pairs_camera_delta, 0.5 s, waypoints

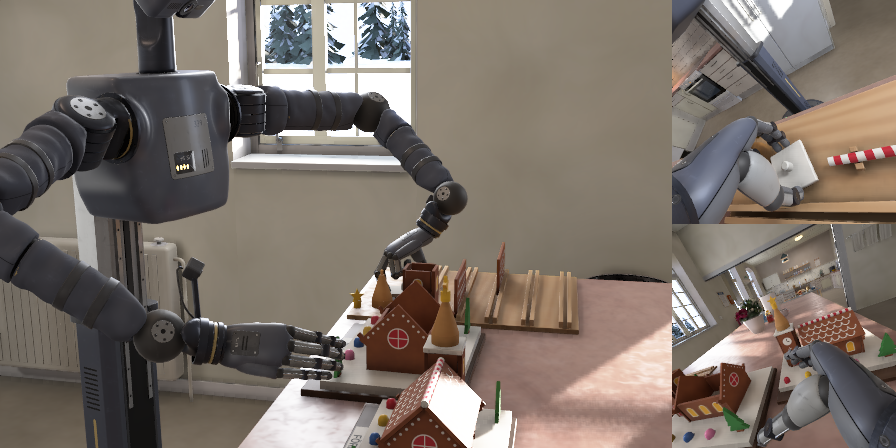R -45 185 1280, 58 27 77, 81 -9 -58, 96, tips 15 -12 123, 21 106 124, 4 106 125, -13 107 122, -28 104 102. L 145 137 1888, 3 98 21, 100 -4 7, 57, tips 15 -8 124, 23 -79 125, 6 -80 125, -10 -40 60, -21 -40 55. Base. Camera 1480, -2 -98 -22

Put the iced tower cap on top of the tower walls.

R: position x=+0 y=+0 z=+0 index index_x=+0 index_y=+0 index_z=+0 ring ring_x=+0 ring_y=+0 ring_z=+0 | L: position x=-7 y=+2 z=+4 rotation rx=+0.0 ry=-0.2 rz=+0.6 grip=-15 thumb thumb_x=+1 thumb_y=-6 thumb_z=+0 index index_x=+0 index_y=+2 index_z=+0 middle middle_x=+0 middle_y=+2 middle_z=+0 ring ring_x=+0 ring_y=-1 ring_z=-1 little little_x=+0 little_y=+0 little_z=-1 | base forward=+0 left=+0 turn_left=+0.0
